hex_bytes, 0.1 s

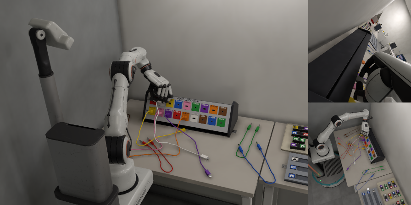R -43 1056 1835, -11 95 -28, 91 -2 -41, 3, tips 23 50 154, 25 86 156, 9 64 89, -14 62 80, -31 59 73. Base. Camera 1178, -3 50 87, 100 7 0

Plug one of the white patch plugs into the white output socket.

800800800800800800FFF7EC7B482E7EC84F83B800800800800800800800800800800800800
